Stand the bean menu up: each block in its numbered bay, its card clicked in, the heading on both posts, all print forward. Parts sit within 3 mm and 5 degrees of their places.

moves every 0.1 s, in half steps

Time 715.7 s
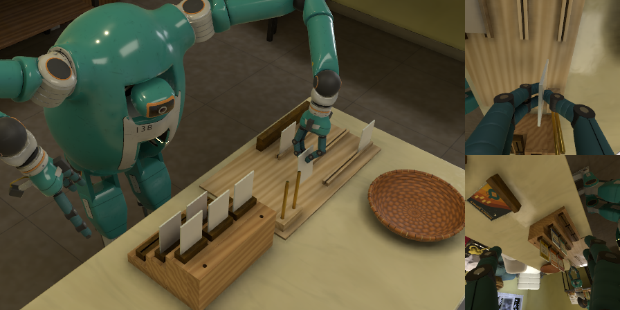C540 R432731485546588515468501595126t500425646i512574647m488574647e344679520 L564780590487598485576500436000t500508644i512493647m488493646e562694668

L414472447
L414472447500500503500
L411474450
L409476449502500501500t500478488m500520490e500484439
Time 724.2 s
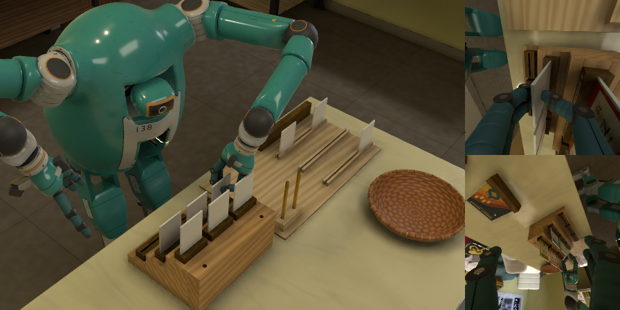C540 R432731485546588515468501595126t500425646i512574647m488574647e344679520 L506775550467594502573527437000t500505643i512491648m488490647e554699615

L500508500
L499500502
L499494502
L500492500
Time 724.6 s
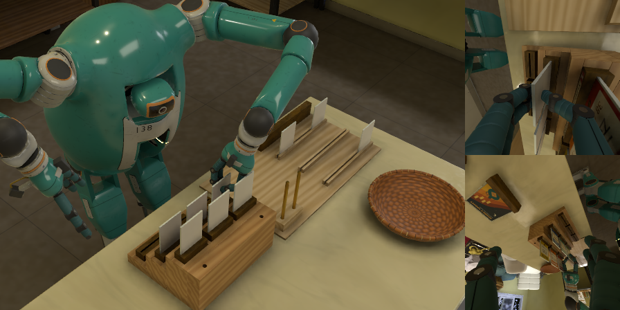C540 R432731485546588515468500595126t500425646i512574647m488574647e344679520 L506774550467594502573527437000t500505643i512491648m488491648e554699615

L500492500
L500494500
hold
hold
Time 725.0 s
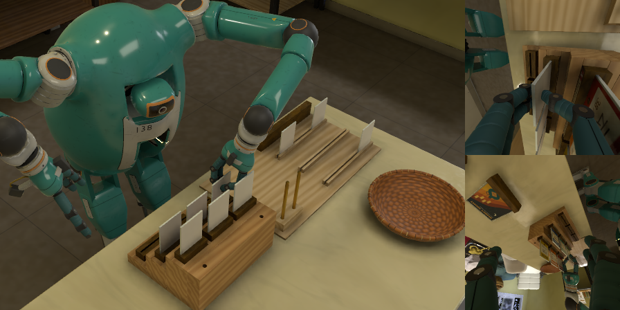C540 R432731485546588515468501595126t500425646i512574647m488574647e344679520 L506773550467594502573527437000t500505643i512491648m488491648e554698615

hold
L500506500t500490495i500512495m500511495
L500510500t500499500i500501500m500501500
Lt500502500i500499500m500499500
L500502500t500503500i500497500m500497500
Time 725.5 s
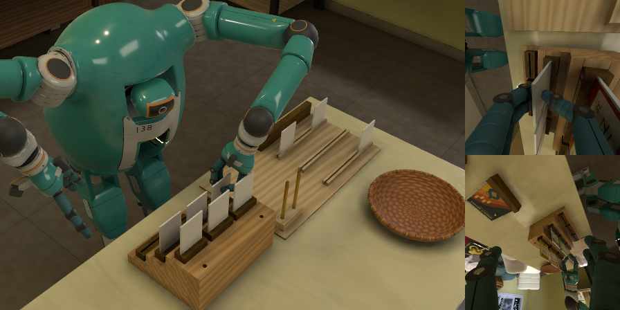C540 R432731485546588515468501595126t500425646i512574647m488574647e344679520 L506774550467594502573527437000t500507644i512490648m488489648e554699615

Lt500504500i500497499m500497499
Lt500507501i500494499m500494499
Lt500507501i500495499m500496499
Lt500505501i500497499m500498499
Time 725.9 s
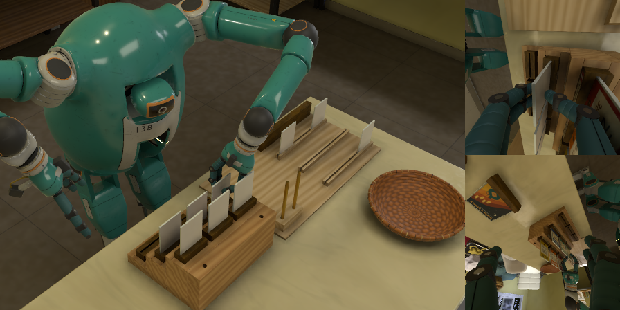C540 R432731485546588515468501595126t500425646i512574647m488574647e344679520 L506774550467594502573527437011t500513644i512485647m488484647e554699615

hold
L500498500t500501501i500501500m500501500
L500492500t500501501
L500482500
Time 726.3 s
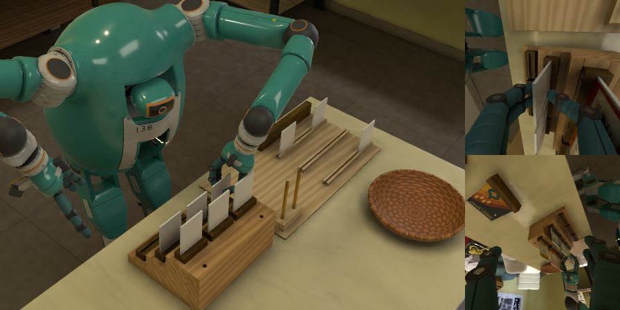C540 R432731485546588515468501595126t500425646i512574647m488574647e344679520 L506774550467594502573527437014t500515645i512485647m488485647e554698615

L500470500
L500454500
L503442503e498464509
L512448520498500499500
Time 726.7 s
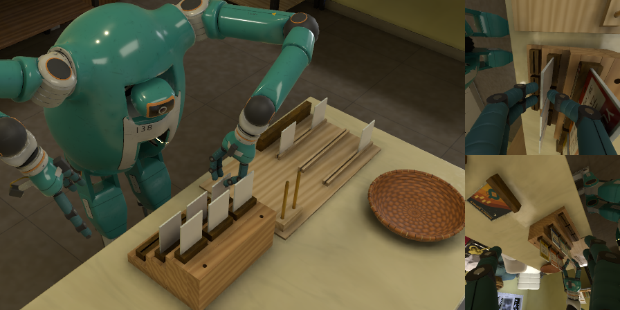C540 R432731485546588515468501595126t500425646i512574647m488574647e344679520 L507764550467595502573527437014t500516646i512485647m488485647e554693616

L522464542497500497500
L535484570497500495500
L547498587495500493500
L554510596495500493500
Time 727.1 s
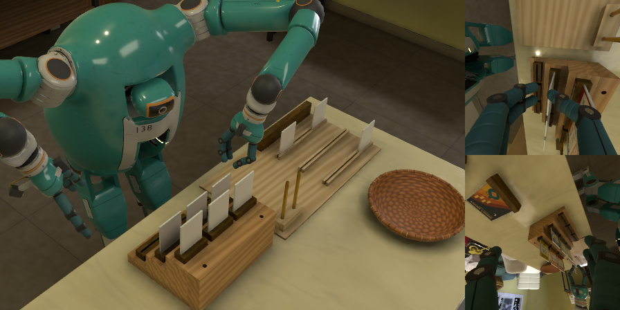C540 R432731485546588515468501595126t500425646i512574647m488574647e344679520 L514760563471596499574522437014t500516646i512485647m488485647e559688631

L557518596495500493500
L556524595495500493500
L556526595495500493500e504500612
L557528593495500493500e496500612
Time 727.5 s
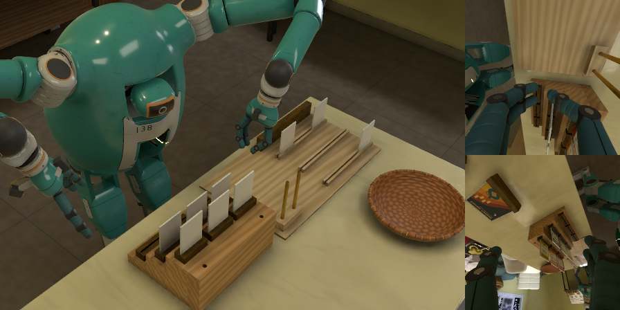C540 R432731485546588515468501595126t500425646i512574647m488574647e344679520 L526764584476597494575515436014t500516646i512485647m488485647e562688656

L557528593495500493500e487502610
L557528593495500493500e479502608
L557528593497500495500
L555526592495500493500
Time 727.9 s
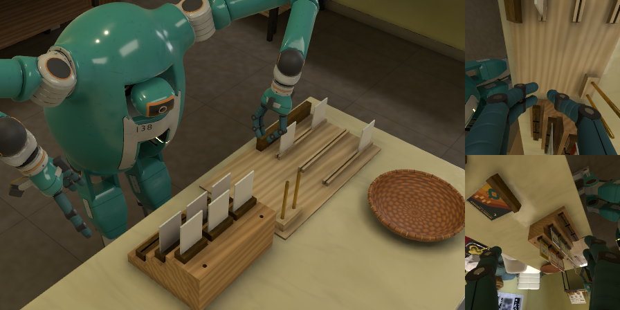C540 R432731485546588515468501595126t500425646i512574647m488574647e344679520 L538770604480598490576509436014t500516646i512485647m488485647e558689679

L557526593495500493500
L557522593495500493500
L557522593495498493500
L552524587497498495500
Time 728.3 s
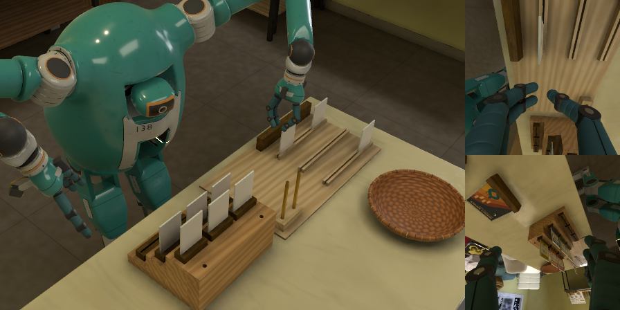C540 R432731485546588515468501595126t500425646i512574647m488574647e344679520 L551776624485598486577503436014t500516646i512485647m488485647e547688699

L547526577497500495500
L535528554
L518528531
L508518512
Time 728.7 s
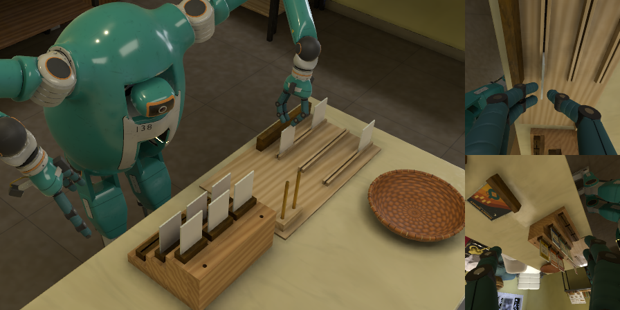C540 R432731485546588515468501595126t500425646i512574647m488574647e344679520 L558781635487598485577500436014t500516646i512485647m488485647e542687706

L503508503
L500502500
hold
hold
hold
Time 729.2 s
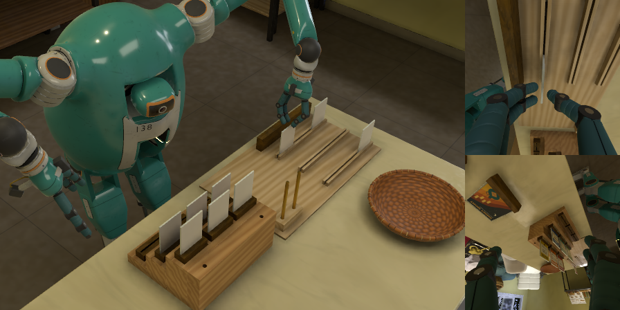C540 R432731485546588515468501595126t500425646i512574647m488574647e344679520 L558783636488598485577500436014t500516646i512485647m488485647e542688705

L500518500498500499500
L499538502
L499556502
L500560500t500495500i500505500m500505500
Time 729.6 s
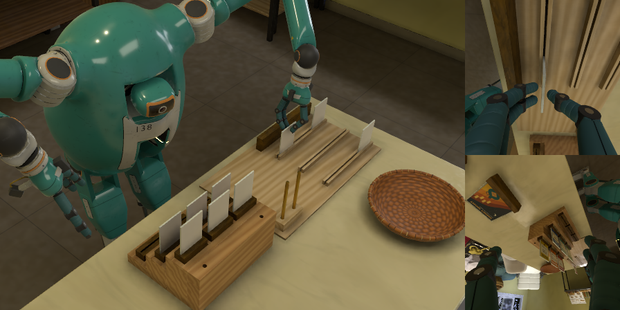C540 R432731485546588515468501595126t500425646i512574647m488574647e344679520 L558790636488598484577499436014t500516646i512485647m488485647e545689703

L500546500i500506500m500506500
L500524500t500494500i500506500
L500508500t500494500i500506500m500506500
Lt500495500i500506500m500506500
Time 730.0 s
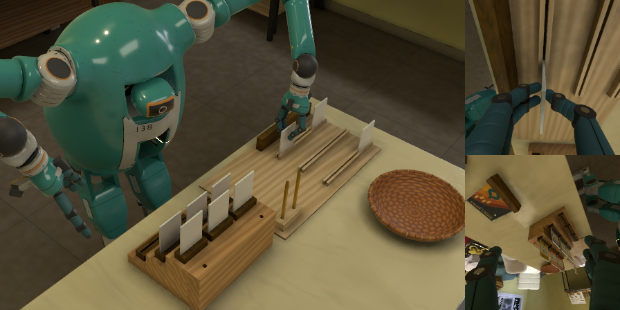C540 R432731485546588515468501595126t500425646i512574647m488574647e344679520 L558796636488598484577499436002t500510646i512491647m488491647e547691701

Lt500496498i500504498m500504498
Lt500487493i500511494m500510495
Lt500478486i500517490m500516490
L500494500t500476485i500519490m500518490
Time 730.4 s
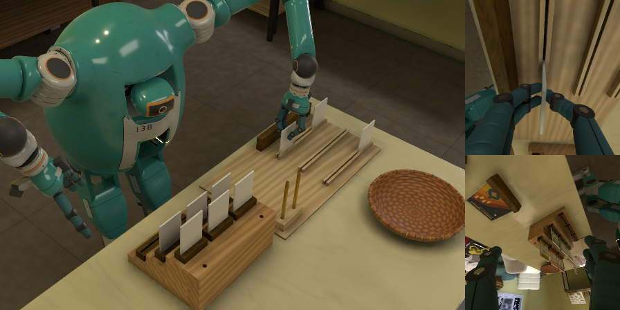C540 R432731485546588515468501595126t500425646i512574647m488574647e344679520 L558796636488598484577499436000t500508645i512493646m488493646e547691701

L500486500t500476486i500519490m500518491
L501474498
L498466496t500477487
L483470480
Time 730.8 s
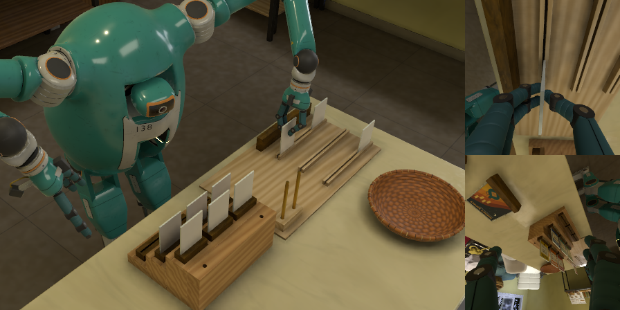C540 R432731485546588515468501595126t500425646i512574647m488574647e344679520 L558791636488598484577499436000t500508645i512493646m488493646e545690702

L466478463
L449484440502500501500
L436488424
Re500502500 L428490418e543510437
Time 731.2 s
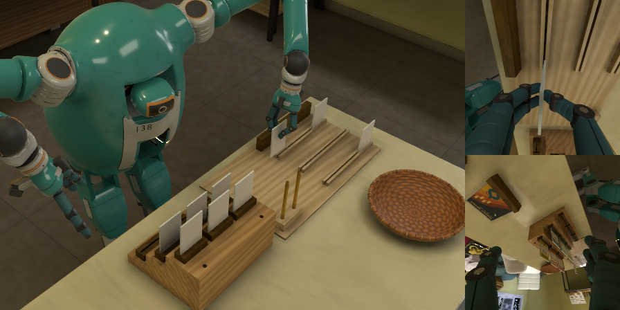C540 R432731485546588515468501595126t500425646i512574647m488574647e344679520 L548787624488598485577500436000t500508645i512493646m488493646e550691697

L428488418e544508424
L430486416500500503500
L428488418
L428488418
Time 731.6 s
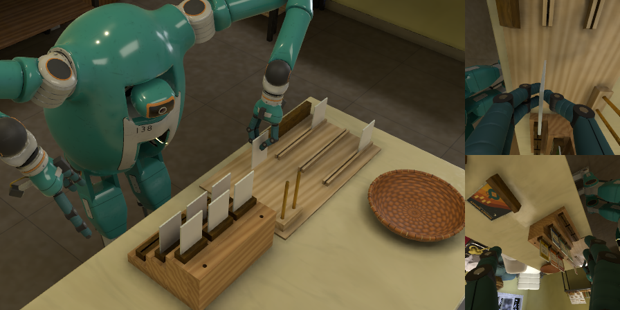C540 R432731485546588515468501595126t500425646i512574647m488574647e344680520 L533785607487598485577501436000t500508645i512493646m488493646e559694679

L427490419e528512390
L427490419e521508383
L427490419e511510380
L427492419500500503500e501512379
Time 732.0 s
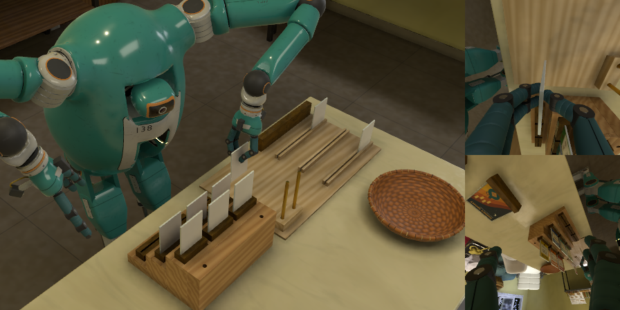C540 R432731485546588515468501595126t500425646i512574647m488574647e344680520 L517783589486598486577501436000t500508645i512493646m488493646e564696654

L426492421
L423494421
L423496421
L423498421e463510387
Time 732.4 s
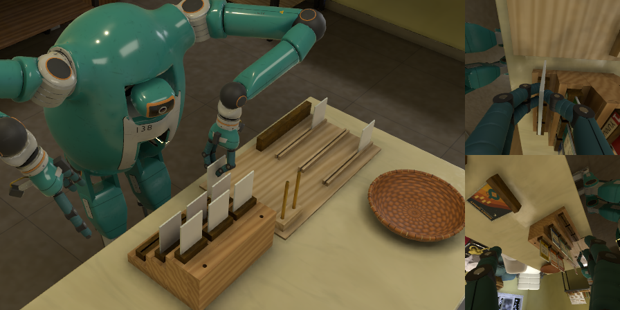C540 R432731485546588515468501595126t500425646i512574647m488574647e344679520 L500781572485598486577502436000t500508645i512493646m488493646e560700629

L423500424502502501500e453506392
L423500424
L423498421
L424500419499500502500
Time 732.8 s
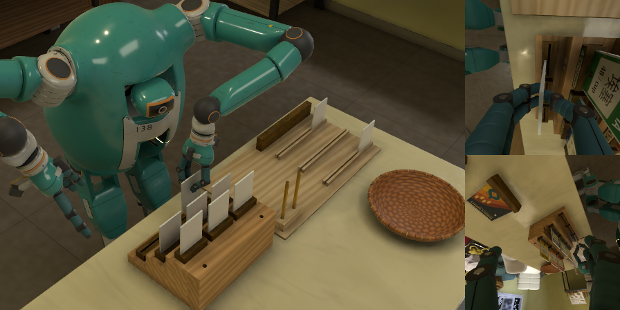C540 R432731485546588515468501595126t500425646i512574647m488574647e344679520 L484781555485598487576504435000t500508645i512493646m488493646e549702606

L428498418
L432496416499500502500
L437492414e428506433
L445496416e429506442
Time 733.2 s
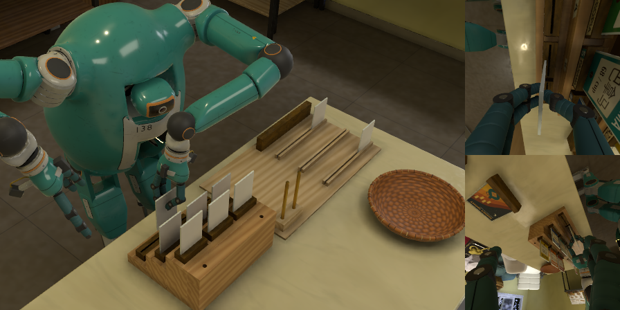C540 R432731485546588515468501595126t500425646i512574647m488574647e344679520 L469781537484598487576504435000t500508645i512493646m488493646e535705590

L454500424499500502500
L470508446
L485516469
L496514486500500500500
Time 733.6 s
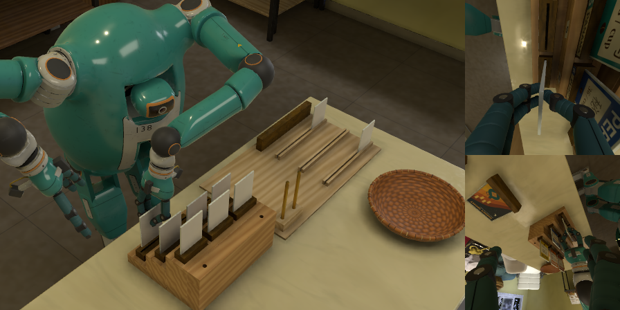C540 R432731485546588515468501595126t500425646i512574647m488574647e344679520 L462782525483598488576505435000t500508645i512493646m488493646e524708583

hold
hold
hold
hold
L500502500502496501500
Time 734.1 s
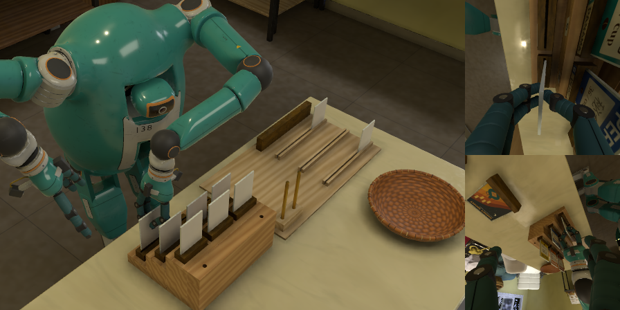C540 R432731485546588515468501595126t500425646i512574647m488574647e344679520 L462783525483598488576505435000t500508645i512493646m488493646e524708583

L499506502502494501500
L499508502
L500508500
L500512500
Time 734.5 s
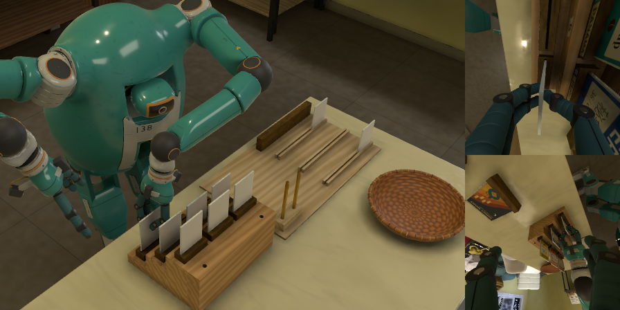C540 R432731485546588515468501595126t500425646i512574647m488574647e344679520 L462785525483598488577506437000t500508645i512493646m488493646e523709583

L500516500
L500514500
L500510500
hold
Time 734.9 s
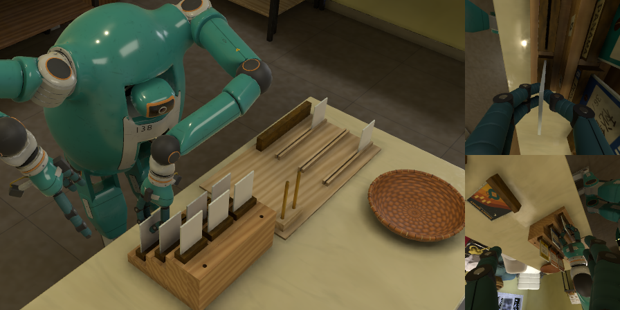C540 R432731485546588515468501595126t500425646i512574647m488574647e344679520 L462787525483598488577506437000t500508645i512493646m488493646e523711583

hold
hold
L502510501
L502518501
L500520500
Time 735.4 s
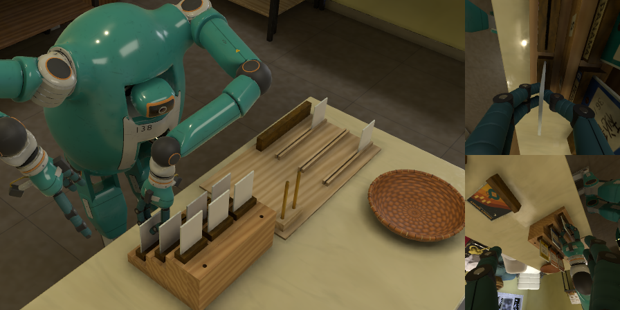C540 R432731485546588515468501595126t500425646i512574647m488574647e344679520 L462788525483598488577506437000t500507645i512493646m488493646e523711583

L499518502
L500514500
L502510501
L502504501
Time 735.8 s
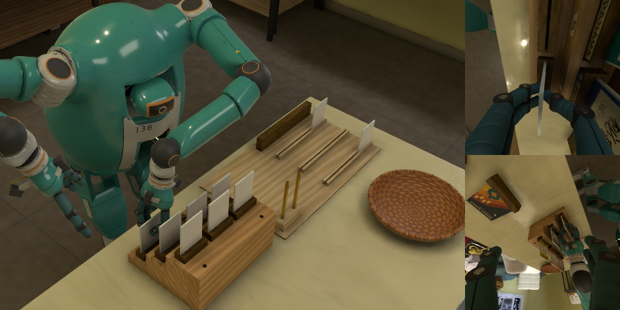C540 R432731485546588515468501595126t500425646i512574647m488574647e344679520 L462789525483598488577506437000t500507645i512493646m488493646e523712583

L502498501
L500494500
L500490500
hold
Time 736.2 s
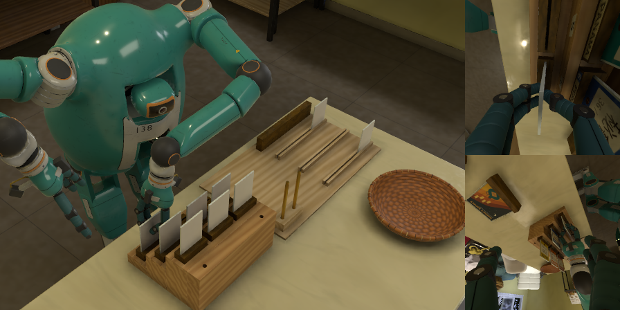C540 R432731485546588515468501595126t500425646i512574647m488574647e344679520 L462788525483598488577506437000t500508645i512493646m488492646e523712583

hold
hold
hold
L500498500
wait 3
L500506500t500488495i500510496m500510496
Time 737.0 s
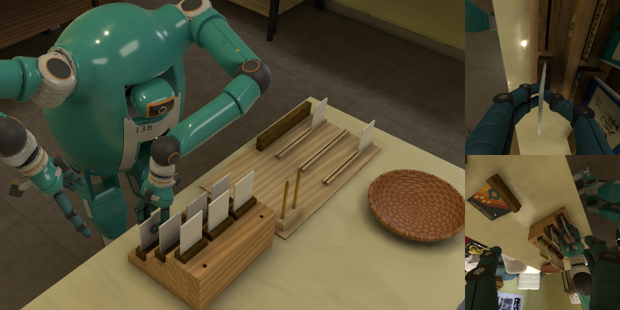C540 R432731485546588515468501595126t500425646i512574647m488574647e344679520 L462788525483598488577506437000t500508645i512493646m488492646e523711583

L500510500t500500499i500501500m500501500
Lt500501500i500499500m500499500
Lt500502500i500497500m500497500
Lt500503499i500496499m500496499
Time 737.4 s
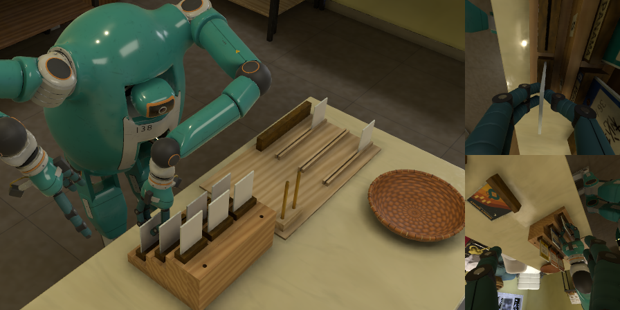C540 R432731485546588515468501595126t500425646i512574647m488574647e344679520 L462789525483598488577506437002t500510645i512491647m488491647e523712583

Lt500505500i500494500m500495500
Lt500506500i500495500
Lt500504500
Lt500502500m500498500
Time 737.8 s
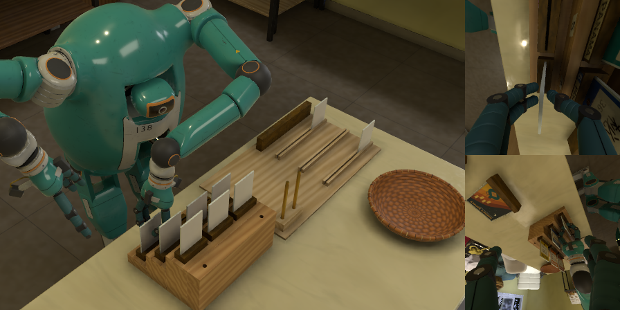C540 R432731485546588515468501595126t500425646i512574647m488574647e344679520 L462789525483598488577506437012t500516645i512486647m488486646e523712583

L500496500
L500492500t500500501
L500482500
L500470500
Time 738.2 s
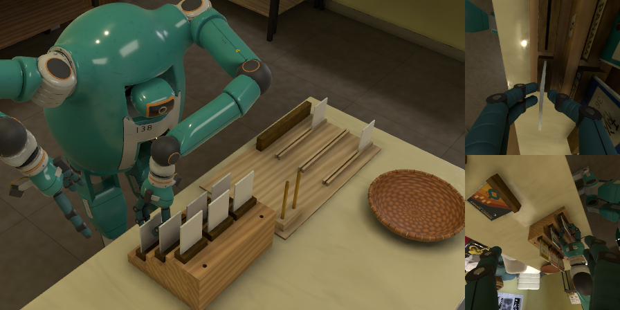C540 R432731485546588515468501595126t500425646i512574647m488574647e344679520 L462787525483598488577506437014t500516646i512485647m488485646e523711583

L500452500
L503440503
L514446520
L527460542
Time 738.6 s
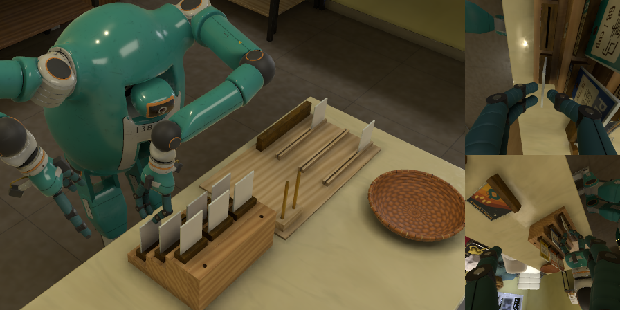C540 R432731485546588515468501595126t500425646i512574647m488574647e344679520 L463776526483598488577506437014t500516646i512485647m488485646e526704584

L546470563
L563474577
L573482584501500498500
L576486583
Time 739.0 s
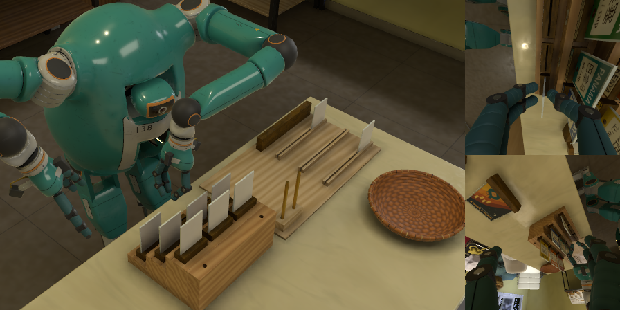C540 R432731485546588515468501595126t500425646i512574647m488574647e344679520 L473771539483598487578505437014t500516646i512485647m488485646e541699597

L579492580e569480585
L581494577
L584496574501502498500
L588498573
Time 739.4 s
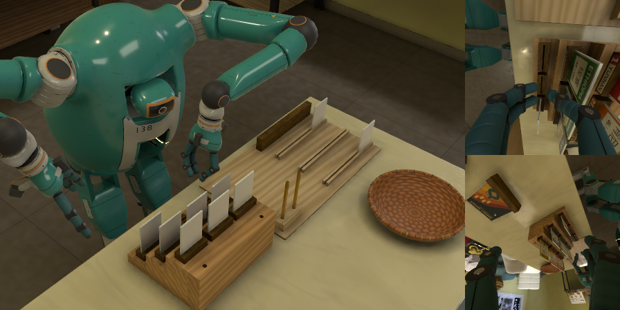C540 R432731485546588515468501595126t500425646i512574647m488574647e344679520 L492769558484598487577504437014t500516646i512485647m488485646e555695616

L589500571
L589502568500500500500
L592504565e524492613
L592506565e514490610
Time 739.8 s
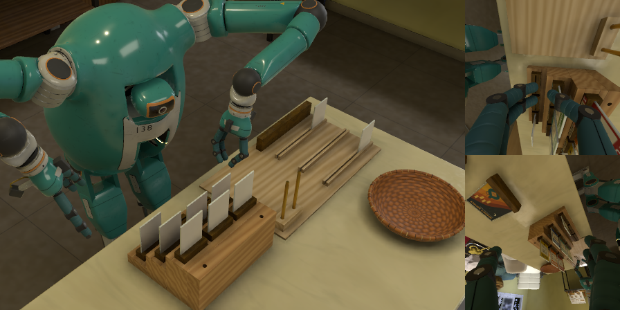C540 R432731485546588515468501595126t500425646i512574647m488574647e344679520 L512769573484598486577504437014t500516646i512485647m488485646e563695641

L592508565501500498500
L593510564
L594508562500500497500
L594508559
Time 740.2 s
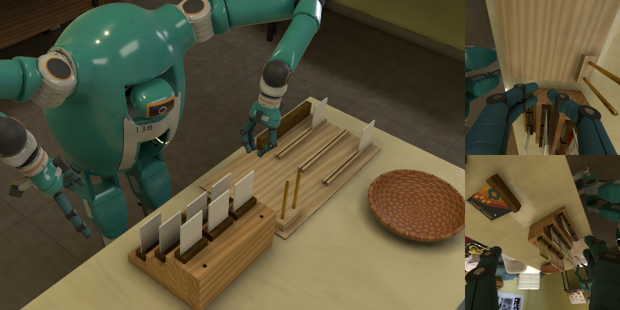C540 R432731485546588515468501595126t500425646i512574647m488574647e344679520 L532771587485598486577503437014t500516646i512485647m488485646e563694664

L594510559
L594512559
L595514558
L597514559498500499500e481492550
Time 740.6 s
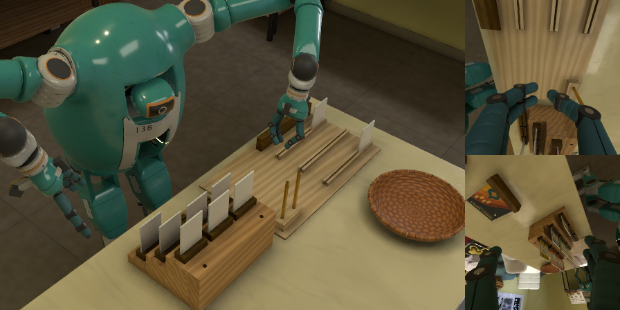C540 R432731485546588515468501595126t500425646i512574647m488574647e344679520 L552773600485598486577503437014t500516646i512485647m488485646e559694679

L595514558
L595512558
L595512558
L595512558500502497500
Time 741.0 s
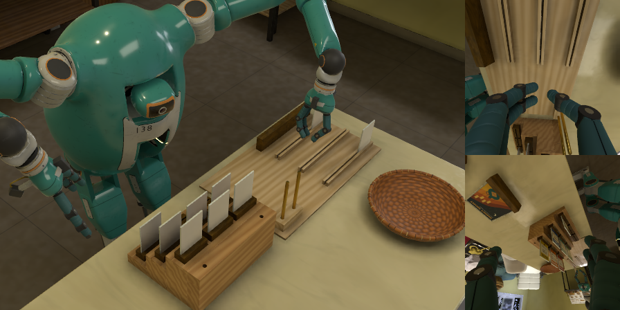C540 R432731485546588515468501595126t500425646i512574647m488574647e344680520 L573776612486598485577502437014t500516646i512485647m488485646e556694687

L595510558
L597508559
L597508559
L595508558500500497500
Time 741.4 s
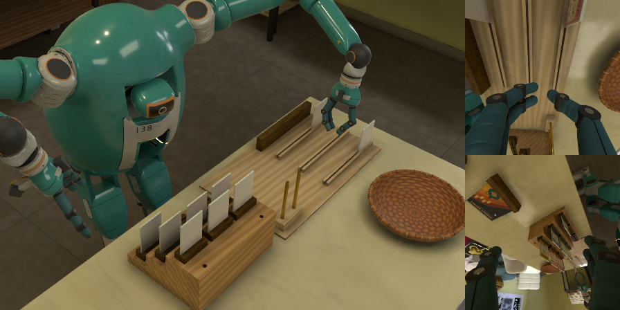C540 R432731485546588515468501595126t500425646i512574647m488574647e344680520 L594778625486598485577501436014t500516646i512485647m488485646e556696688

L595506558e511514481
L594504557e515516470
L591506554
L579514549
